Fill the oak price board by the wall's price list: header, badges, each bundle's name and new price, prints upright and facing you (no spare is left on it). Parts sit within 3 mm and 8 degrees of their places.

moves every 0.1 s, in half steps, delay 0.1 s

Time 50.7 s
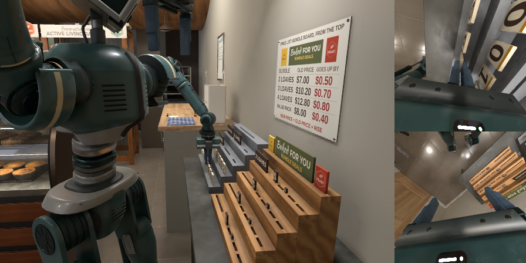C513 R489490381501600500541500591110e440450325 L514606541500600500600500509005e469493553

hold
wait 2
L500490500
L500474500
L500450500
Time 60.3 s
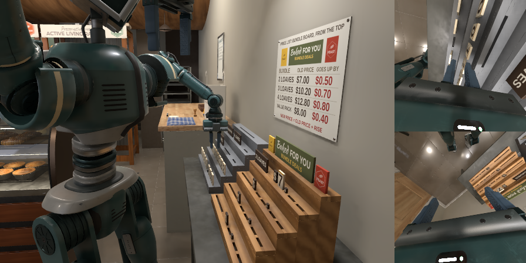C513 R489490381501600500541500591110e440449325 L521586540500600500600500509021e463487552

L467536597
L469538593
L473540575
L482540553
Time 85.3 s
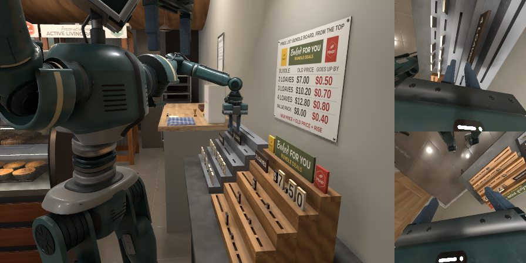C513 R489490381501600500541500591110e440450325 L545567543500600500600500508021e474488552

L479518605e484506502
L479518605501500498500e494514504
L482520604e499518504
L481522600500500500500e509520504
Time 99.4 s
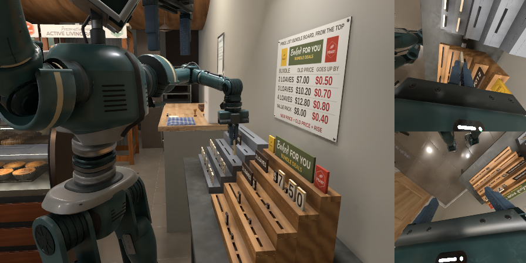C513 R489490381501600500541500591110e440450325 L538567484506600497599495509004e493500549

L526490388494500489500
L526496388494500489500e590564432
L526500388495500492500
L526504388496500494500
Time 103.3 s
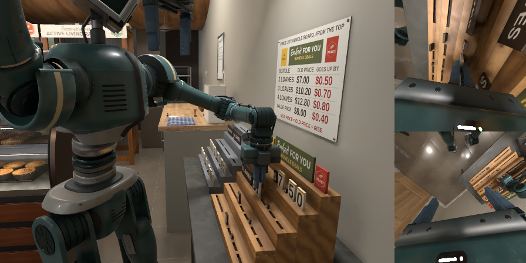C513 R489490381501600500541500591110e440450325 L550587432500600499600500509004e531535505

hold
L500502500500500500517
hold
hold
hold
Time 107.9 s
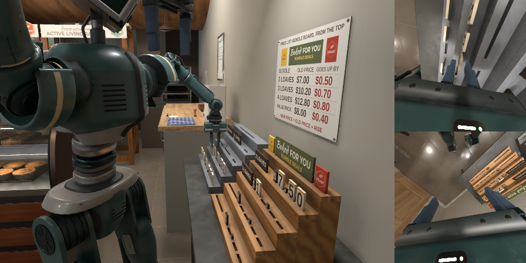C513 R489490381501600500541500591110e440450325 L524594568500600500600500509021e470489553

L500516500500498500478
L500508500
L500504500
hold
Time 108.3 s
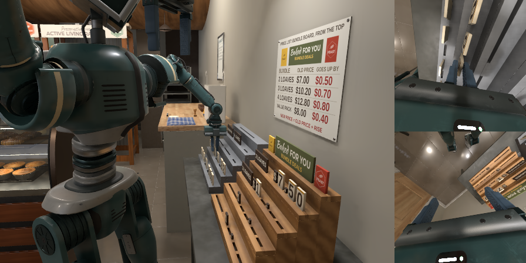C513 R489490381501600500541500591110e440450325 L524598568500600500600500510008e472490553

hold
hold
L500490500
L501476498
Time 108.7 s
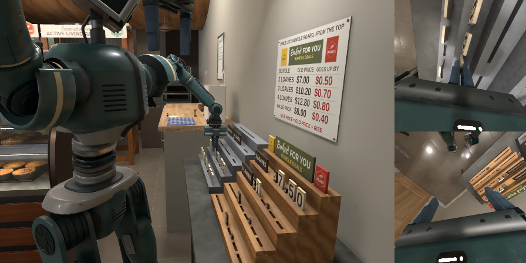C513 R489490381501600500541500591110e440450325 L524598568500600500600500509004e472491553

L499452497
L501434492
L504432472
L507442447
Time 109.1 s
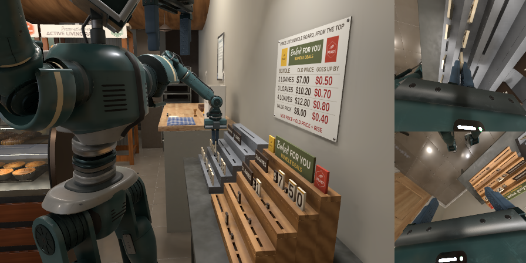C513 R489490381501600500541500591110e440450325 L525586566500600500600500510004e468486552

L513456421
L516466401500502500500
L517472393
L517474393500500500500
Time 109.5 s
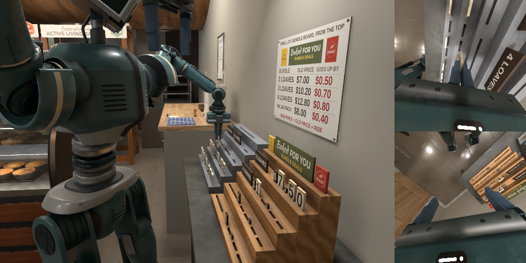C513 R489490381501600500541500591110e440450325 L528577548501600501600499509004e465480550

L517476393
L520478392
L518478391498500499500e535524505
L518480391496500499500
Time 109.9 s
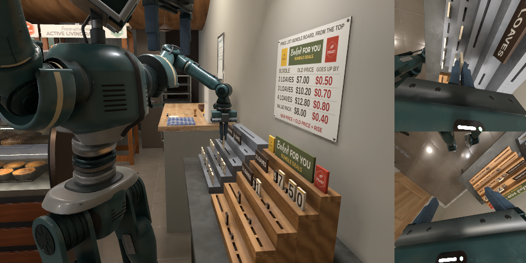C513 R489490381501600500541500591110e440450325 L532572525501600501600499509004e470479550

L520482392495500496500
L520484390496500494500
L521486388496500494500
L520488390494500493500
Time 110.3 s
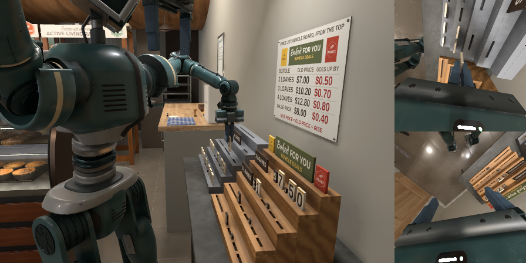C513 R489490381501600500541500591110e440449325 L536568501504600498600496509004e480487551

L519490389495500492500
L520490390495500492500
L521492388494500493500
L521494388494500493500
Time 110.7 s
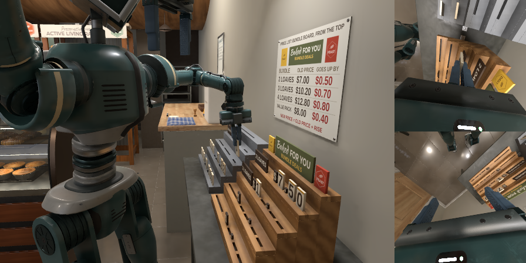C513 R489490381501600500541500591110e440449325 L540566477509599494599491509004e498502547

L521496388495500492500
L521498388496500494500
L519500388496502494500e579566404
L519502388e571550399
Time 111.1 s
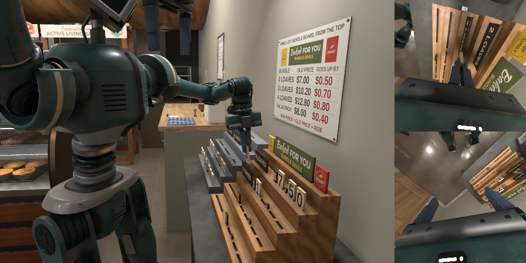C513 R489490381501600500541500591110e440449325 L545565453513599491599488510004e517522532

L519504389
L517508393
L513516409
L511526427
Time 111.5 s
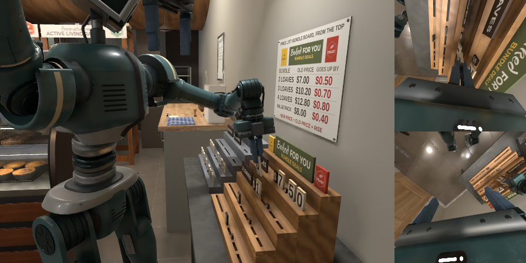C513 R489490381501600500541500591110e440449325 L549567430515598490599486509004e530532509

L508542456
L504552478
L500544494
L501528498
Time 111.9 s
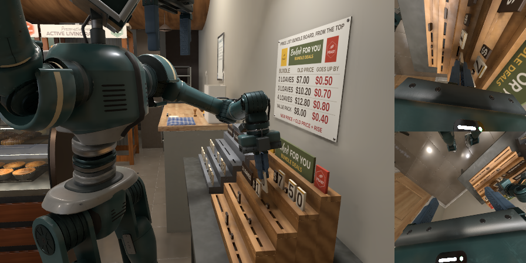C513 R489490381501600500541500591110e440449325 L550576421515598490599486509004e533537499

L500514500
hold
hold
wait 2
L500502500
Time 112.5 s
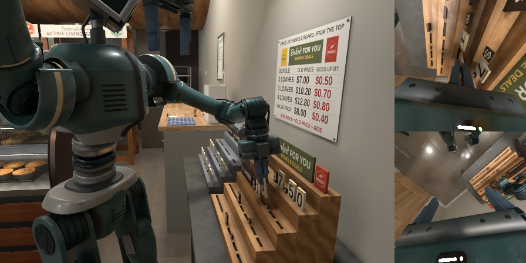C513 R489490381501600500541500591110e440450325 L550578421515598490599486509004e532538500

L500506500
L500510500
L500512500
L500512500
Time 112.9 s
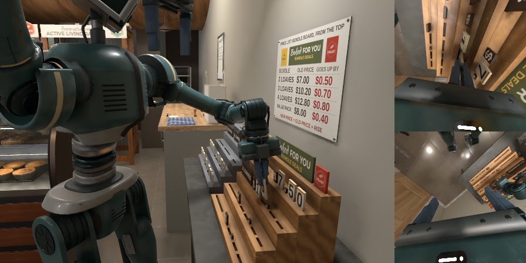C513 R489490381501600500541500591110e440450325 L550580421515598490599486509004e531539500

L500512500
L500512500
L500510500
L498508499
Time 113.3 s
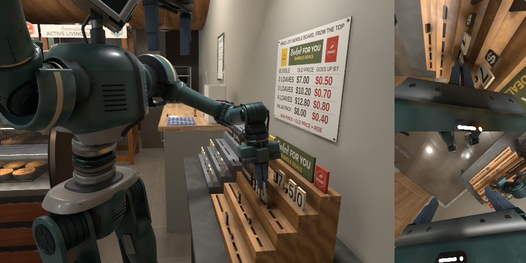C513 R489490381501600500541500591110e440450325 L550583421515598490599486509004e531539500

L496506500
L490504503
L492506505500498504500
L498506506501498509500
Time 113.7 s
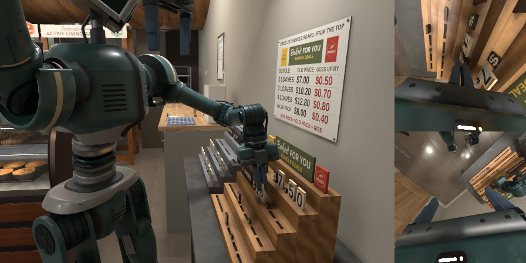C513 R489490381501600500541500591110e440450325 L549583421516598490598485509004e530540500

L500506504504500512500
L500508500508500514500
L503508499510500514500
L503508499510500512500
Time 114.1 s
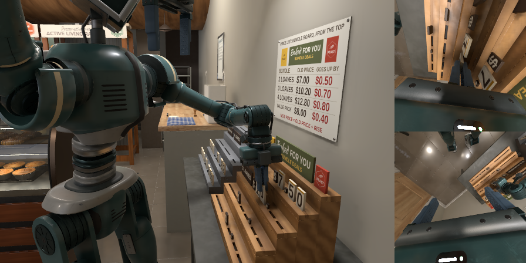C513 R489490381501600500541500591110e440450325 L550585421508599493599492509004e531540499

L503508499509500510500
L501510498506500507500
L503510499504500506500
L503508499
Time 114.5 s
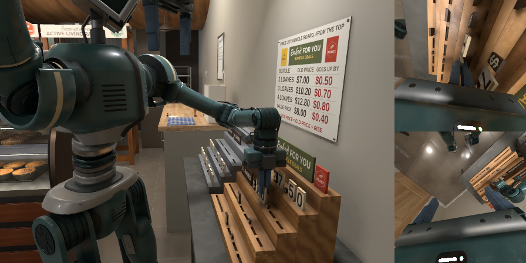C513 R489490381501600500541500591110e440450325 L551586421502600498600498509004e532540495

L501504498501500503500
hold
hold
L500500500
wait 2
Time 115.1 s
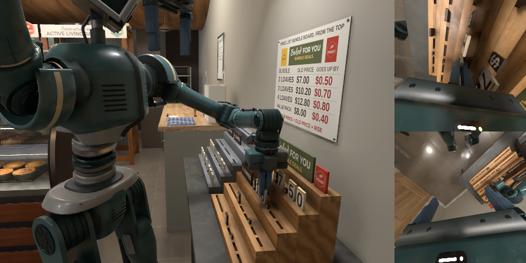C513 R489490381501600500541500591110e440450325 L551587421500600499600500509004e532540493

hold
L500500500500500500517
hold
hold
hold
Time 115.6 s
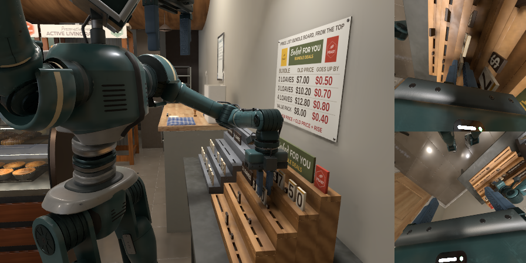C513 R489490381501600500541500591110e440450325 L551587421500600499600500509019e532540493

hold
L500494500
L501484503
L499468508
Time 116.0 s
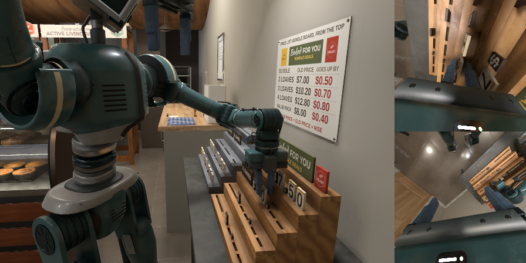C513 R489490381501600500541500591110e440450325 L551586421500600499600500509021e532540493

L494452517
L485456539
L474472567
L464490589
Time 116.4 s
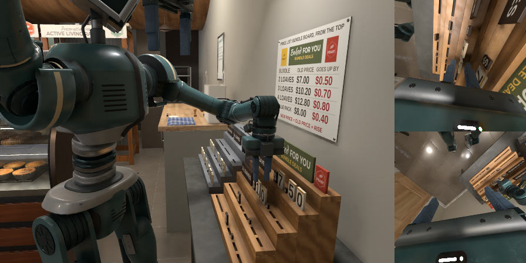C513 R489490381501600500541500591110e440450325 L549578427500600499600500509021e533537498

L460500600
L459508602
L458514604
L459520602502500501500
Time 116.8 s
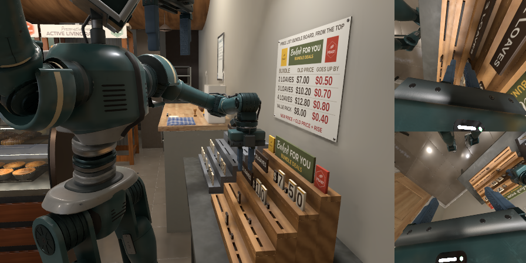C513 R489490381501600500541500591110e440450325 L540578448500600499600500509021e524533519

L459524602
L462528601
L462532599
L460536598
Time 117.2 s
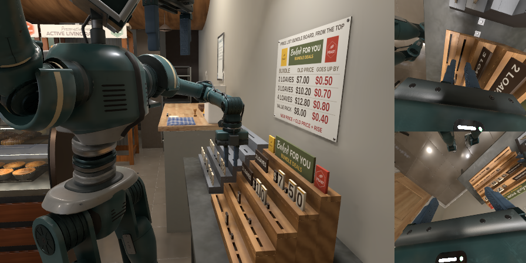C513 R489490381501600500541500591110e440450325 L531583470500600499600500509021e509519539

L461540596
L464542593
L466544590
L470544578
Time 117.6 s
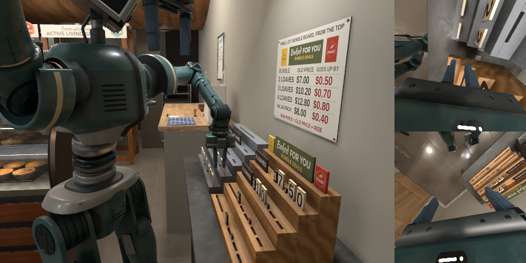C513 R489490381501600500541500591110e440450325 L523592491500600500600500509021e496499548

L477542562
L484534541e490492503
L489522524
L496512511501500498500
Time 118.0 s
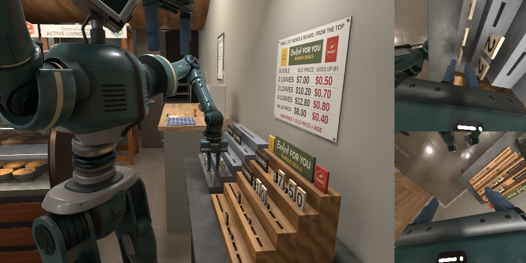C513 R489490381501600500541500591110e440450325 L519600503500600499600500509021e492491548

hold
L500500500
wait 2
L500502500
L500510500
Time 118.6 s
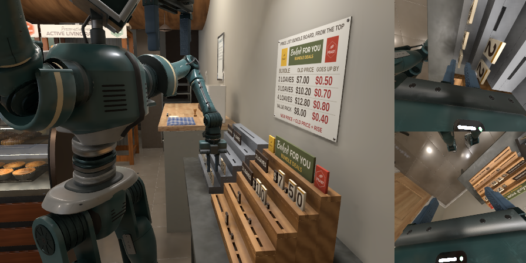C513 R489490381501600500541500591110e440450325 L518601504501600500600499509021e492491548

L500522500
L500530500499500502500
L500532500
L498526499
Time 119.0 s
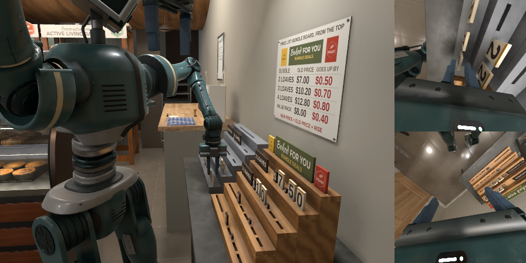C513 R489490381501600500541500591110e440450325 L518605504500600499600500509021e493494548

L500516500500500500478
L500508500
L500504500
hold
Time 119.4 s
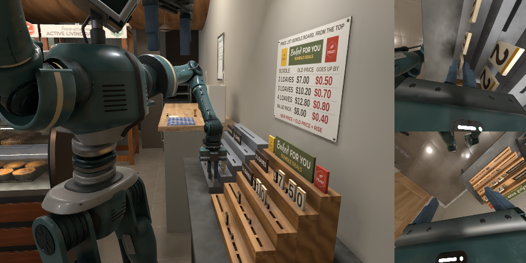C513 R489490381501600500541500591110e440450325 L518609504500600499600500509009e495498548

hold
hold
hold
L500490500
L501478498
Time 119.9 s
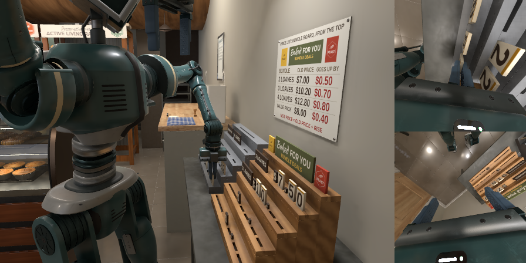C513 R489490381501600500541500591110e440450325 L518609504500600499600500509004e495498548

L502456494
L505438487
L511432466
L518438441
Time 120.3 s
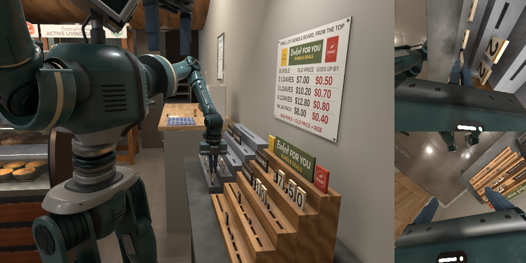C513 R489490381501600500541500591110e440450325 L519600502500600499600500509004e492492548

L525444422
L529450413
L530456409
L531458407
